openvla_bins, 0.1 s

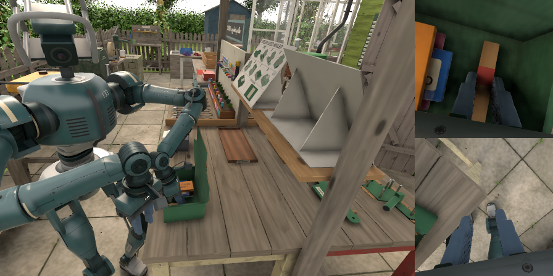R -169 228 580, -5 88 48, -48 40 -78, 30. L -93 250 828, 36 83 43, 20 38 -90, 20. Base. Camera 648, 5 -88 -48

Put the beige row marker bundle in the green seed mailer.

128 128 128 128 128 128 70 128 129 128 128 128 128 81 128 128 128
